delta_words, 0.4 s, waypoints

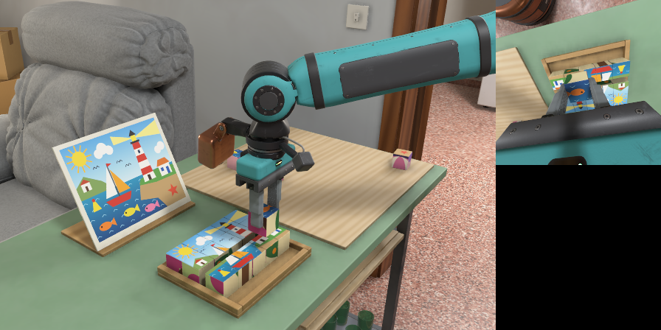R 35 458 789, 0 100 1, -60 1 -80, 39. Camera 577, 0 42 91, 100 -1 0

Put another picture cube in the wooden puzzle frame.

R left 25 down 12 near 83 tipnear 1 cw 1 close 6
